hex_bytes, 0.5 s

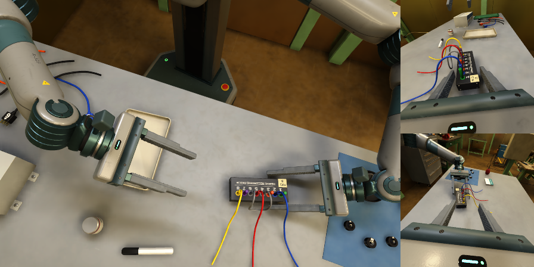R -18 528 120, 84 50 -21, -24 0 -97, 70. L 213 676 111, -90 44 3, 3 0 100, 78. Camera 706, 3 93 37, 100 -3 0

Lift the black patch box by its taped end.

8028027F98008008007407F980186E7F68197FBB9F
